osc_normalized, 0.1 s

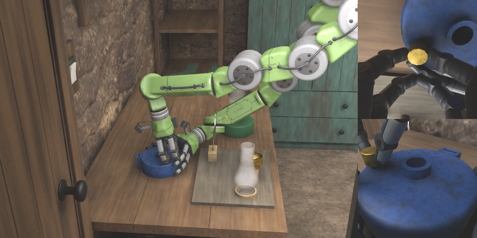R 634 16 30, 67 71 -21, 73 -69 0, 126, tips 18 -76 145, 18 74 146, -18 73 147, -18 -74 146. L 596 68 75, -19 -1 -98, 9 -100 -1, 18, tips 19 17 146, 18 -17 146, -18 -5 145, -18 4 146. Base. Camera 381 1345 825, 13 -89 -43, -99 -13 -3

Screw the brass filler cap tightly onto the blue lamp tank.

[0.000, 0.000, 0.000, 0.000, 0.000, 0.000, -0.89, 0.000, 0.000, 0.000, 0.000, 0.000, 0.000, 0.000, 0.000, 0.000, 0.000, 0.000, 0.000, 0.000, 0.006, 0.000, 0.003, -0.005, -0.078, 0.95, 0.000, 0.000, 0.000, 0.000, 0.000, 0.000, 0.000, 0.000, 0.000, 0.000, 0.000, 0.000, 0.000, 0.000, 0.000]
